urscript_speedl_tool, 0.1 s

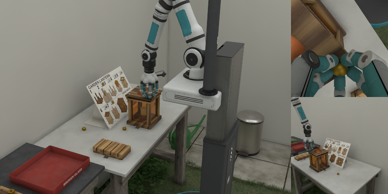R 17 849 1936, 0 100 0, -50 0 -87, 19, tips 0 -16 146, 16 -6 147, 11 14 146, -10 14 146, -16 -5 146. Base. Camera 1073, 0 41 91, 100 1 0

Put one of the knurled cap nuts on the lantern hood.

speedl(in_tool([-0.005, 0.002, 0.005, -0.02, -0.03, 1.99]), a=5)
rq_move(249)
set_thumb([0.000, 0.000, 0.000])
set_index([0.000, 0.000, 0.000])
set_middle([0.000, 0.000, 0.000])
set_ring([0.000, 0.000, 0.000])
set_little([0.000, 0.000, 0.000])
set_base([0.000, 0.000, 0.00])
